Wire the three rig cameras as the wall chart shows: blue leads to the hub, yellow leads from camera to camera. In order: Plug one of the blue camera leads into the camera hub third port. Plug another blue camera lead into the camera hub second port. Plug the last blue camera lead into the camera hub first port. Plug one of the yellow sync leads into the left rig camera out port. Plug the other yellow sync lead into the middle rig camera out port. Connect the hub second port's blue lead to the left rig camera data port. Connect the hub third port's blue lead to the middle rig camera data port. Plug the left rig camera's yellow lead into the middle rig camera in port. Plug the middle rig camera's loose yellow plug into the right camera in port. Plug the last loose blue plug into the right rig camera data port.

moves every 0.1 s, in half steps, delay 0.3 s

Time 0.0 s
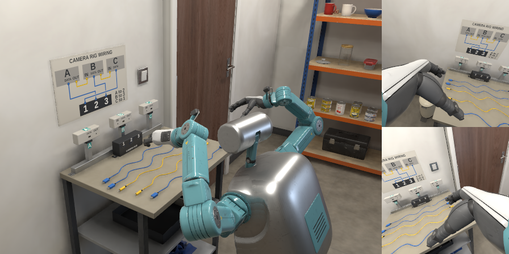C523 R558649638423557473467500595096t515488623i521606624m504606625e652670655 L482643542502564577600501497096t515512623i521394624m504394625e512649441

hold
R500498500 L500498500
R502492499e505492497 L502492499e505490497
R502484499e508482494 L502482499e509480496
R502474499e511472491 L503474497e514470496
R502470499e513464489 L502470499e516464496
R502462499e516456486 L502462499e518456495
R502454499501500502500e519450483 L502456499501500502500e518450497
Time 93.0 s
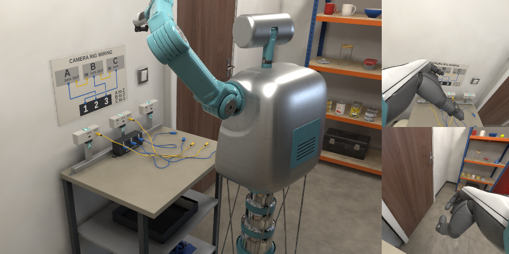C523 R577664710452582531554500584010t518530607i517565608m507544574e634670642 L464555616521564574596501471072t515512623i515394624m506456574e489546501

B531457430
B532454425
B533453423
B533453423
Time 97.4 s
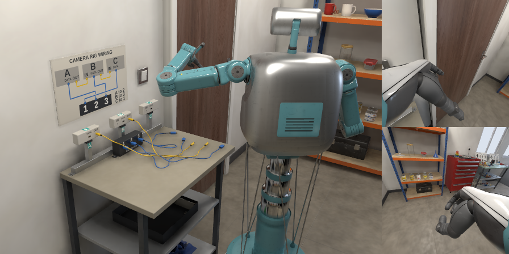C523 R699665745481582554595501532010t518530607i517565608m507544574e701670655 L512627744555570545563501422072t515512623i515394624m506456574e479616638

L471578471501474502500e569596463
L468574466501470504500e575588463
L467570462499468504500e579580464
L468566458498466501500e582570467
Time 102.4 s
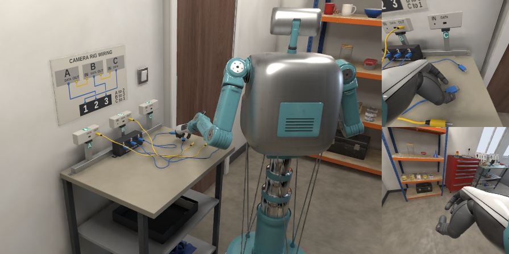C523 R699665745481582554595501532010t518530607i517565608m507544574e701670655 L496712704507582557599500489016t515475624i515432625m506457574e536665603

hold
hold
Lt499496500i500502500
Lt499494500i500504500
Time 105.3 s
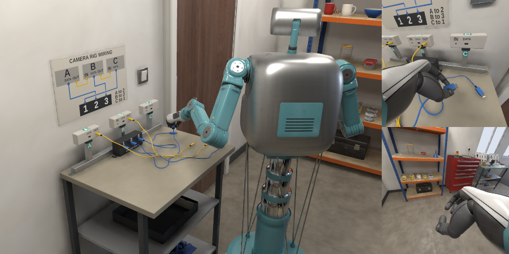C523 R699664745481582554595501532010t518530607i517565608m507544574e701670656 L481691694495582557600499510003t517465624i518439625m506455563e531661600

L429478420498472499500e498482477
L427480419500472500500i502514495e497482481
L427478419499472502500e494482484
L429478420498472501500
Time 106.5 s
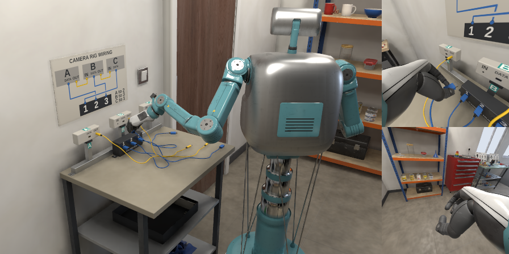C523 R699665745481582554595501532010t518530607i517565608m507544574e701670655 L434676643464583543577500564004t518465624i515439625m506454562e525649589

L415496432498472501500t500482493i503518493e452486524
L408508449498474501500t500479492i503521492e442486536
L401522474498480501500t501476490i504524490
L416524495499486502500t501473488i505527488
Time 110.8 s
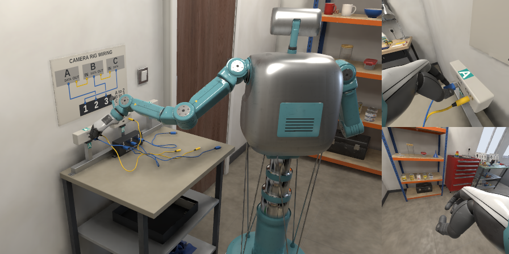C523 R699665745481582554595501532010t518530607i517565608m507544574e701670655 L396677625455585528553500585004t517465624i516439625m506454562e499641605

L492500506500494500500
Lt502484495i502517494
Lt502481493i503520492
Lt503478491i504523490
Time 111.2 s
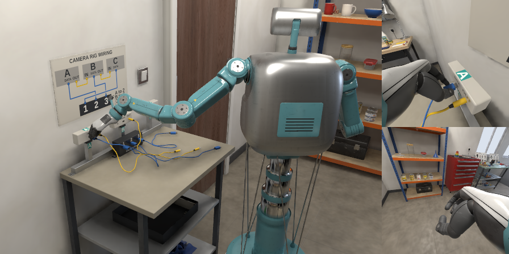C523 R699665745481582554595501532010t518530607i517565608m507544574e701670655 L395677625455585527551500586004t517465624i516439625m506454562e498640607

Lt504475490i505526489
Lt504472488i506528487
Lt504469486i506531485
hold
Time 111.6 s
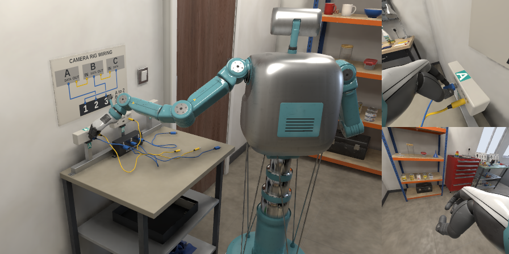C523 R699665745481582554595501532010t518530607i517565608m507544574e701670655 L394677626454585526550500587003t517465624i516440625m506454562e497640608

hold
hold
hold
hold
L495500505502496501500
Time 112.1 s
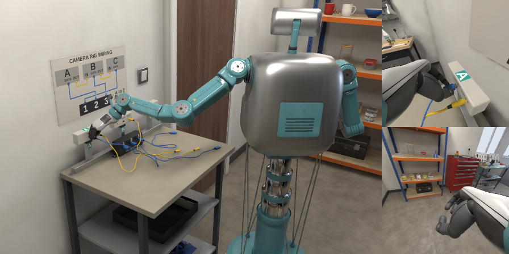C523 R699665745481582554595501532010t518530607i517565608m507544574e701670655 L394677626454585526550500587003t517465624i516440625m506454562e497640608

L492500508502490499500
L487502511505488497500
L486502513505488497500
L487502515504486499500
L487500517504484499500
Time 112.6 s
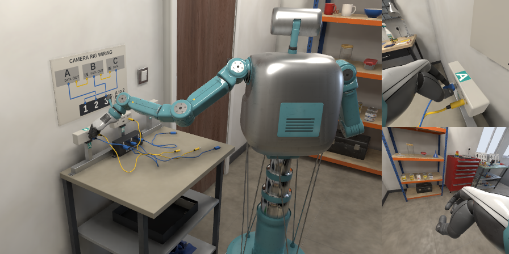C523 R699665745481582554595501532010t518530607i517565608m507544574e701670655 L394677626454585525545498589003t515465624i516440625m506454562e496640609

L484502512504494499500t508469486i506531484
L481502507504506499500
L485502508502500499500
L490502514502490501500t510469486
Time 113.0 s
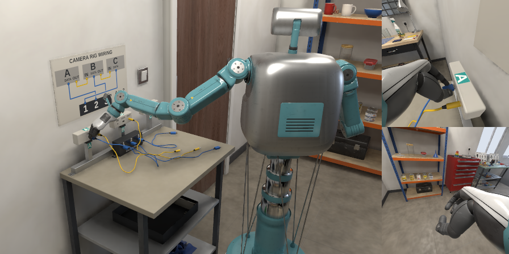C523 R700665745481582554595501532010t518530607i517565608m507544574e701670655 L393677627453585523536495593003t513465624i516440625m506454562e493639614

L490502514
L488502511502500501500t512470486
L488504511502504501500
hold
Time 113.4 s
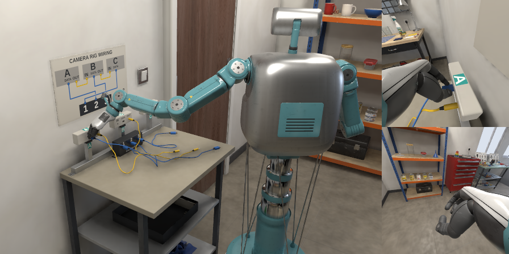C523 R700665745481582554595501532010t518530607i517565608m507544574e701670655 L392677627453586522533494594002t512464623i516439625m506454562e492638616

hold
Lt513470486i506531485
L489502509501504502500
L494504507499512504500e504498485
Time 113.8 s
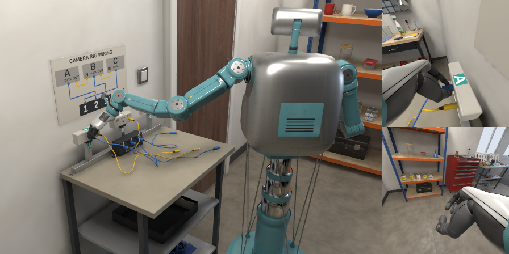C523 R700665745481582554595501532010t518530607i517565608m507544574e701670655 L392677627454586523534493594002t512464623i516439625m506454562e492638616

L499502502497520503500t514470486
L502502501497522503500
L504502499497520503500
hold
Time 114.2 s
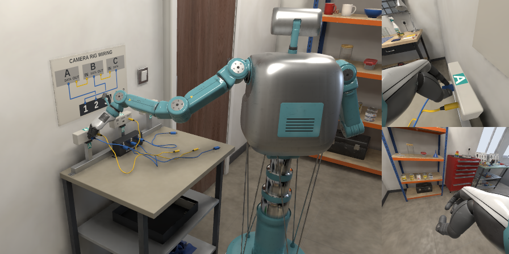C523 R700665745481582554595501532010t518530607i517565608m507544574e701670655 L392677627454585524539495592002t513464624i515439625m506454562e492638614

L500500500499506502500
L499500502
hold
hold
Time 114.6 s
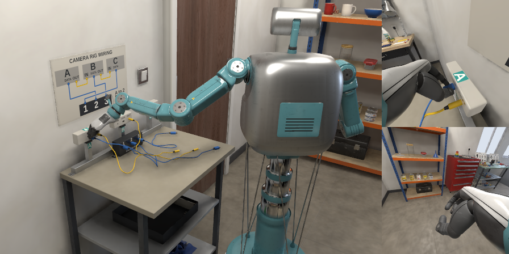C523 R699664745481582554595501532010t518530607i517565608m507544574e701670655 L393677627455585527549498587003t517465624i516440625m506454562e495639609

L502500501
hold
hold
hold
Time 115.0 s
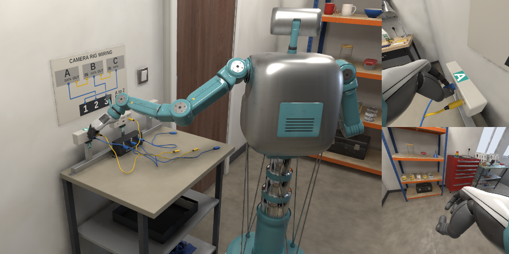C523 R699664745481582554595501532010t518530607i517565608m507544574e701670655 L393677626455585528550498587003t518465624i516440625m506454562e496639609

L496500501501506498500
L491500504501512498500
L490500506500506500500
L490500507501498502500t504476490i504523490
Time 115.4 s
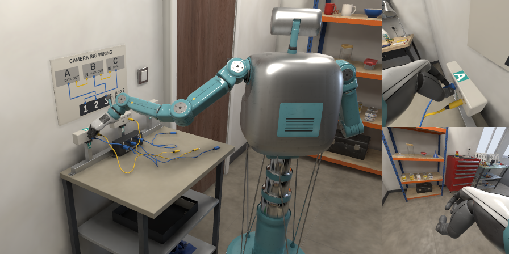C523 R699665745481582554595501532010t518530607i517565608m507544574e701670655 L393677626455585528550498587003t519465624i516440625m506454562e496639609

L490500507502496501500t501492498i501508498
Lt500501500i499500500
Lt501501500i497499500
Lt502501500i499499500
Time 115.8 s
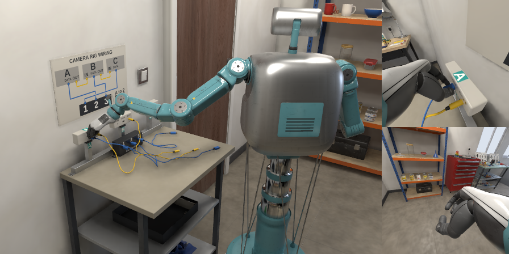C523 R700665745481582554595501532010t518530607i517565608m507544574e701670655 L393677626457585529552498585003t518465624i520440626m506454563e496639609

L501502502t501502500i499499499
L504500499499498502500t501507500i499496499m500501502
L505502497500496500500t499509500i499495499m500502506
L509498496500496500500t498506500i499495500m500501504
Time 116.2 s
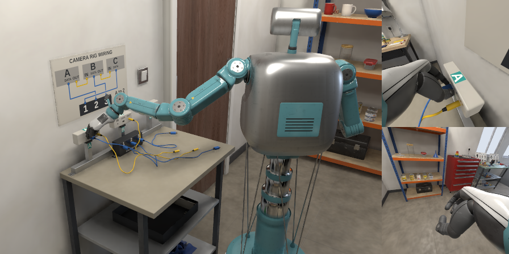C523 R699665745481582554595501532010t518530607i517565608m507544574e701670655 L391677627457585529552497585007t517467624i516436626m506454563e495638610

L518484488500496500500t498502500i500499500m500501507
L531466480t498499500
L546458469500508500500t499499500i500502500m500500505
L560460463500518500500t499500500i500501500
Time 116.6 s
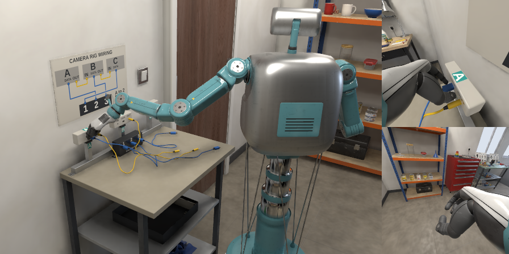C523 R699665745481582554595501532010t518530607i517565608m507544574e701670655 L393676627456585528550497586016t517475624i515431625m506456567e495639609

L564468456500528500500m500500502e564500422
L565476460500536500500
L568482473500540500500
L571486491500540500500
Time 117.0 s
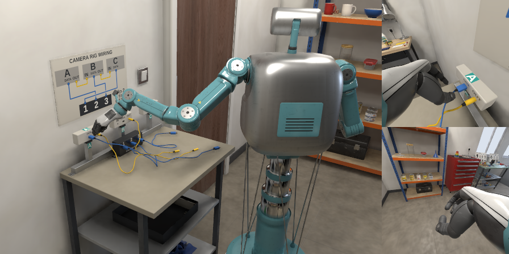C523 R699665745481582554595501532010t518530607i517565608m507544574e701670655 L403668620457585532557498582015t515474624i515432625m506457573e503641599

L569494513500540500500e563514470
L564502533499540502500e552522486
L555508547500540500500
L549510555500538500500
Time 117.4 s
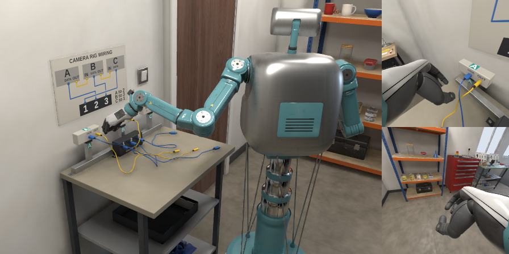C523 R699664745481582554595501532010t518530607i517565608m507544574e701670656 L418665616467585541577498564015t515474624i515432625m506457574e518640586

L545510561500538500500
L543512562500540500500
L542512564500540500500
L540512563500538500500e505508505
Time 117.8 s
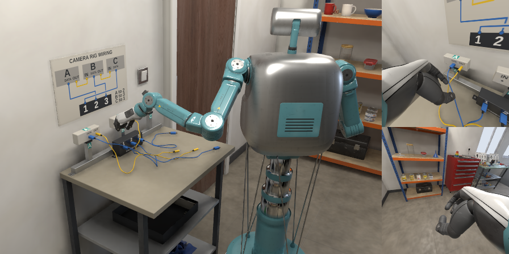C523 R699665745481582554595501532010t518530607i517565608m507544574e701670656 L430666627479585548591500540015t515474624i515432625m506457574e526643583

L540512563500538500500e504520514
L540512563500540500500e499514512
L540512565500540500500
L542510566500538500500
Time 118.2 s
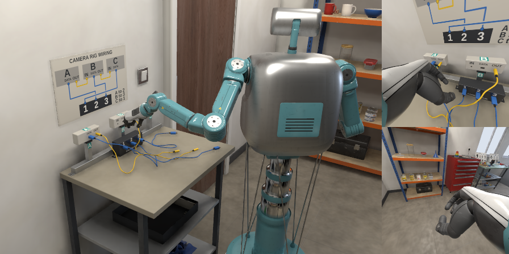C523 R699664745481582554595501532010t518530607i517565608m507544574e701670656 L439668640493585552599500513015t515474624i515432625m506457574e529644582

L542512564500538500500
L540512563500538500500
L540510565500538500500
L542510566500538500500
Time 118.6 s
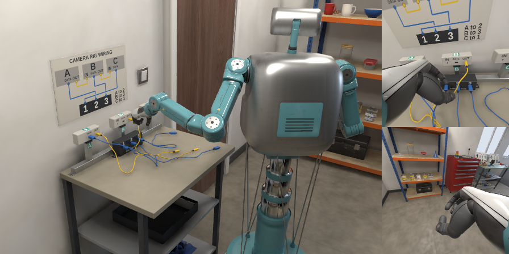C523 R699665745481582554595501532010t518530607i517565608m507544574e701670656 L449671654507586551599500485015t515474624i515432625m506457574e528645584

L542510566499540502500
L542512566499540502500
L540512565500538500500
L540512565500538500500
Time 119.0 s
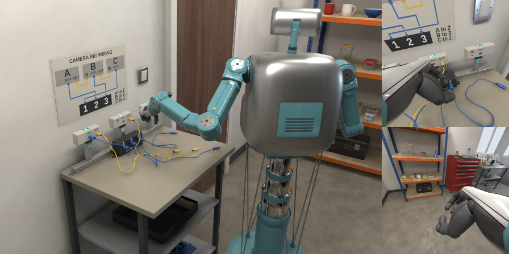C523 R699665745481582554595501532010t518530607i517565608m507544574e701670655 L458673667521586547591501459015t515474624i515432625m506457574e524645586

L540512565500538500500
L539514567500538500500
L537518567500538500500
L533522568499538502500
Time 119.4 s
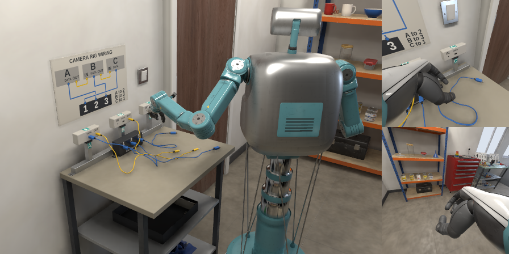C523 R699665745481582554595501532010t518530607i517565608m507544574e701670655 L467676681532586539576501435015t515474624i515432625m506457574e517645590

L528530568499538502500
L525536567500538500500
L519542566500538500500
L511548563499538502500
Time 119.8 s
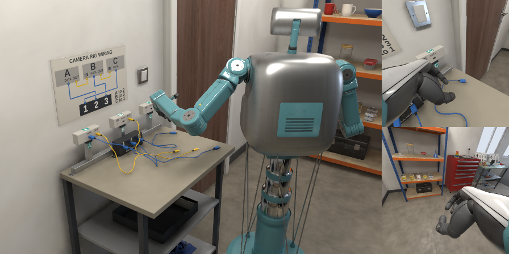C523 R699665745481582554595501532010t518530607i517565608m507544574e701670656 L475680694541587528555501416015t515474624i515432625m506457574e508645598

L506552560499538502500
L503554557498538501500
L501558556499536502500
L499556554499534502500
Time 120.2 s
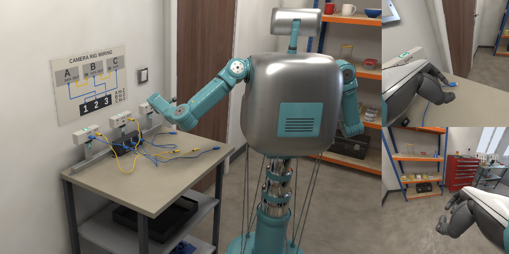C523 R699665745481582554595501532010t518530607i517565608m507544574e701670656 L478690707547587515529501404015t515474624i515432625m506457574e499646613

L498548545499522502500
L497534532
L499520516
hold
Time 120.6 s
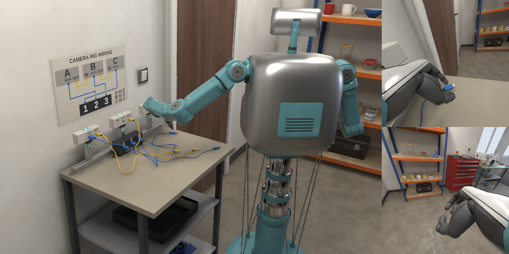C523 R699665745481582554595501532010t518530607i517565608m507544574e701670656 L479701718549587502504500400015t515474624i515432625m506457574e494648634

hold
hold
hold
hold
hold
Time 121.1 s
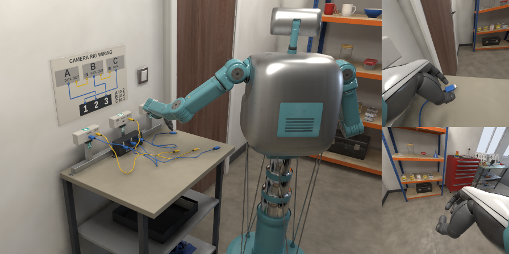C523 R699665745481582554595501532010t518530607i517565608m507544574e701670655 L479705722548588502503500400015t515474624i515432625m506457574e495649641

L501508513
L500518523500498500500
L501536525500496500500
L501550519
L501540511
L499522504
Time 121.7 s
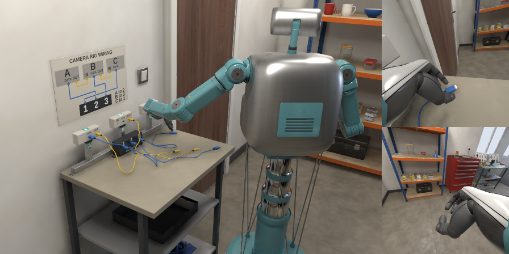C523 R699665745481582554595501532010t518530607i517565608m507544574e701670655 L479707724549587502503500400015t515474624i515432625m506457574e495649644

hold
hold
hold
Lt499498500i500502500
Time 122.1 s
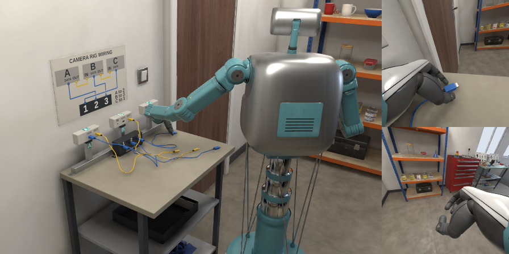C523 R699665745481582554595501532010t518530607i517565608m507544574e701670656 L479714726549587503505500400015t516475624i515432625m506457574e498651650

Lt499495500i500504500
Li500504500
Lt499495500i500504500
Lt498495500i500504500
Lt498495500i500505500
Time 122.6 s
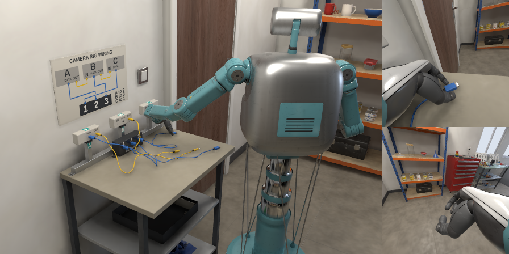C523 R699665745481582554595501532010t518530607i517565608m507544574e701670655 L478714726548587502505500400012t516473625i515434625m506457574e498651650

Lt498494499i500505500
Lt498493499i500505500
Lt499492498i501506498
Lt500480493i503518493m500500498
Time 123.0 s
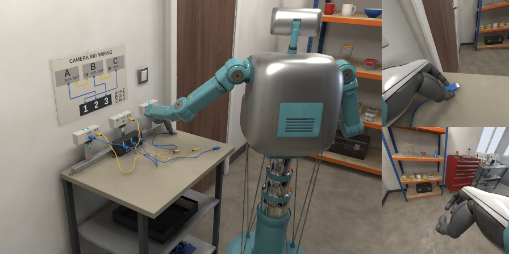C523 R699665745481582554595501532010t518530607i517565608m507544574e701670655 L479714726548587502505500400007t517469625i515439626m506457574e498651650

Lt502469487i505528486m500500497
Lt502467484i506530484m500500497
Lt502467485i506532484m500500497
Lm500500497
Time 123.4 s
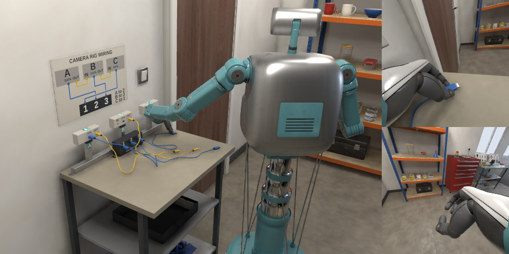C523 R699665745481582554595501532010t518530607i517565608m507544574e701670655 L479714726548588502505500400003t517467625i516441625m506457573e498651650

Li506531484m500500497
Lm500500497
hold
Lt503467485m500500497
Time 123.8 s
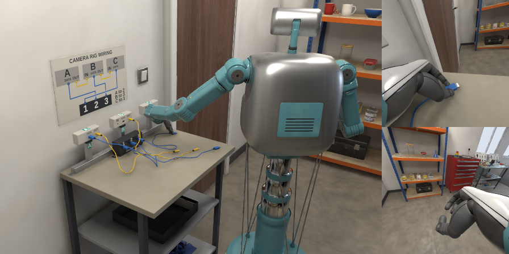C523 R699665745481582554595501532010t518530607i517565608m507544574e701670655 L479714726548588503505500400002t517466624i516441625m506457568e498651650

L502496494500498500500
L506480487500496500500
L509462482500488500500t502470487i506529486m500499498
L512456479500474500500t501477491i504522490m500499498
L511456474500464500500t501483494i503517493m500499498
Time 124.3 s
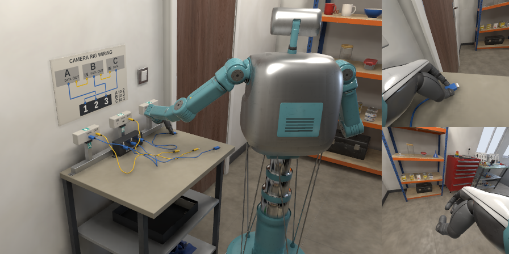C523 R699665745481582554595501532010t518530607i517565608m507544574e701670655 L479713726548588503506500400002t517466624i516441625m507456565e498651649

L510456474501460498500t501480493i502520492
L506456473501460498500t503476491i501524489
L502458471501462498500t504473489i505527488
L499460468498462499500t504470487i505529486
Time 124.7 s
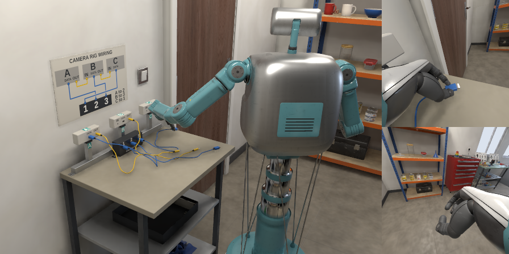C523 R699664745481582554595501532010t518530607i517565608m507544574e701670655 L481705721546588512525500403004t516466624i517440626m507455563e497651633

L495464465498462499500t505467485i505532483
L491466464501460498500
L486470463501460498500
L482472462500460500500
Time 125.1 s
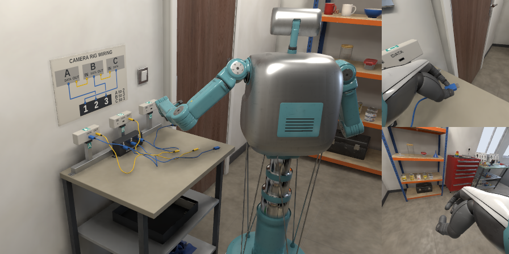C523 R699665745481582554595501532010t518530607i517565608m507544574e701670655 L481696716541588524551500414003t516466624i516441625m507455562e498648617

L479474463500462500500t504470487i506529486
L479478463498462499500t504469486i506530485
L477480462498462499500t504468485i507532484
L475482462500460500500t503471487i506529486
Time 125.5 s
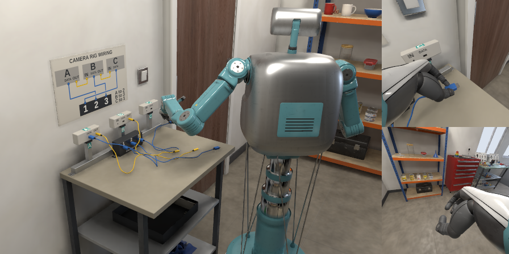C523 R699665745481582554595501532010t518530607i517565608m507544574e701670655 L477689708533588535573500432003t517466624i516441625m507455562e505649607

L474482461500460500500t502477491i504523490
L473484463500462500500
L475484464498462499500t502478492i503523490
L475484464498462499500t503477491i500525489
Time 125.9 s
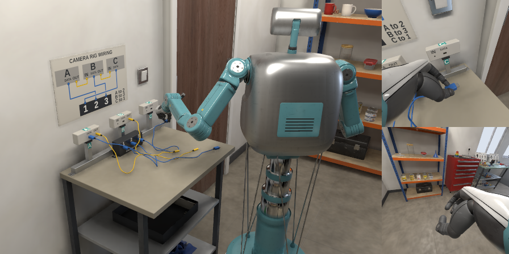C523 R699665745481582554595501532010t518530607i517565608m507544574e701670655 L472685700522588543589500455003t517466624i516441625m507455562e513653603

L473482463498460499500t504480493i500521491
L473482463500460500500t504481493i502519492
L475484464499462502500t503483494i501518493
L474484466498462501500t503484495i501517494e507510512
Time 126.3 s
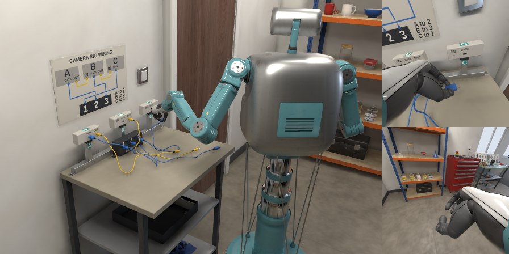C523 R699665745481582554595501532010t518530607i517565608m507544574e701670655 L466681693510588547598499482003t516466624i517440626m507455562e519657603

L472484465498460499500t502481493i502519492e500508515
L472484465500460500500t501485495i503516494
L472486465498462499500t501481494i504519493
L470486467498462499500t500484495i502515494
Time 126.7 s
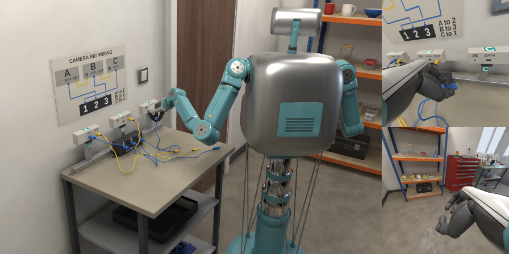C523 R699664745481582554595501532010t518530607i517565608m507544574e701670655 L460678685496588547599499510004t519467625i516440626m507455562e522661605

L468486468498460499500
L467490470499460502500i501516494
L464492471499462502500t501481493i503519493
L464496473498462499500t501483494i503518494e477500529
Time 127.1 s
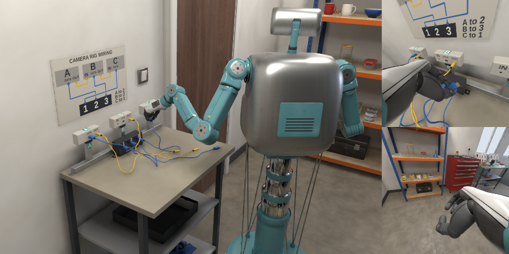C523 R699665745481582554595501532010t518530607i517565608m507544574e701670655 L453675678483588544593499538004t518467625i516440625m507455562e522663609

L460500478498460499500t500485495i503516494e472498534
L456506486498460499500
L454512493498462501500
L452516499499464502500
